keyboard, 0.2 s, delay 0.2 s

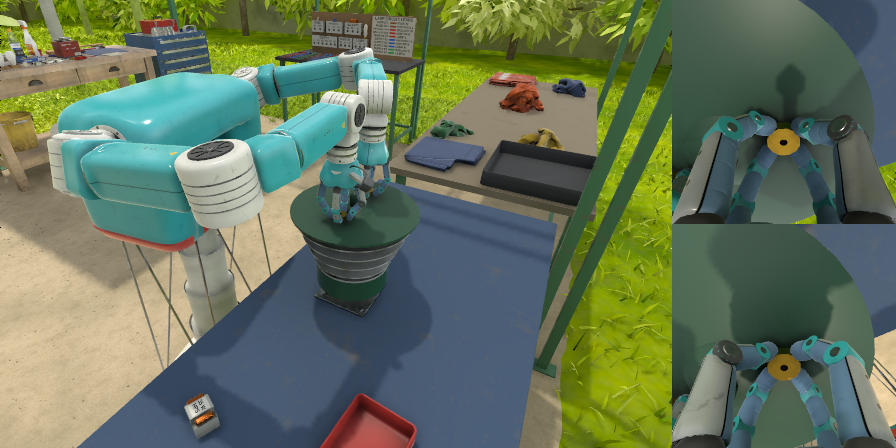R 14 412 679, 0 100 -1, -97 1 24, 21, tips 0 -17 122, 17 0 122, 0 18 121, -17 0 122. L 79 411 789, -1 100 0, 23 0 97, 22, tips 0 18 122, 18 0 122, 0 -17 122, -17 0 122. Base. Camera 679, 1 54 84, 100 -1 0

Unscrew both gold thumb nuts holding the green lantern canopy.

R> d1 r1 e6 z7 thumb 0 -3 1 index 3 0 1 middle 0 3 0 ring -3 0 1 L> r1 s1 e7 z7 thumb 0 3 0 index 3 0 0 middle 0 -3 1 ring -3 0 1
